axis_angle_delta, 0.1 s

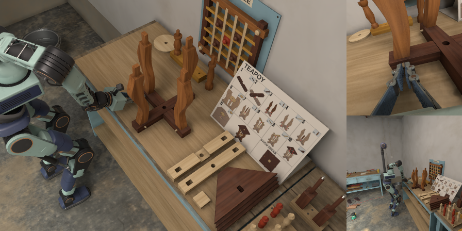R 457 -244 36, 85 0 -53, 1 -100 2, 7. Base. Camera -38 -1112 1247, 37 46 -81, 79 -61 1

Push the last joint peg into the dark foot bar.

position: 0.0 0.0 0.0; gripper: 1.7
